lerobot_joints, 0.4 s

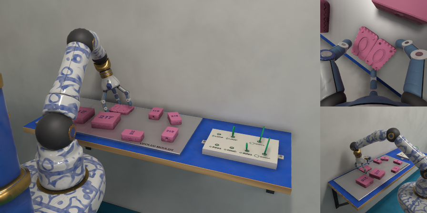R joints -14 45 10 74 -27 71 -59, 594 103 26, 1 -35 -94, -2 94 -35, 111, tips 0 -64 147, 55 32 147, -55 31 146. Torso joints 424. Base. Camera -530 -577 584, 85 35 -40, 38 -92 0
{"j1.pos": -14.0, "j2.pos": 45.3, "j3.pos": 9.5, "j4.pos": 73.5, "j5.pos": -27.3, "j6.pos": 71.2, "j7.pos": -59.1, "grip.pos": 78, "thumb_x.pos": 0.0, "thumb_y.pos": -63.6, "thumb_z.pos": 146.6, "index_x.pos": 55.2, "index_y.pos": 31.8, "index_z.pos": 146.5, "middle_x.pos": -55.3, "middle_y.pos": 31.4, "middle_z.pos": 146.4, "t1.pos": 423.5, "forward.pos": 0.0, "left.pos": 0.0, "turn_left.pos": 0.0}

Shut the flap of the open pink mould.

{"j1.pos": -14.1, "j2.pos": 45.4, "j3.pos": 9.5, "j4.pos": 73.4, "j5.pos": -27.3, "j6.pos": 71.4, "j7.pos": -59.2, "grip.pos": 68, "thumb_x.pos": 0.0, "thumb_y.pos": -56.8, "thumb_z.pos": 146.6, "index_x.pos": 47.0, "index_y.pos": 26.9, "index_z.pos": 146.5, "middle_x.pos": -47.6, "middle_y.pos": 27.2, "middle_z.pos": 146.3, "t1.pos": 423.5, "forward.pos": -0.1, "left.pos": -0.1, "turn_left.pos": 0.0}
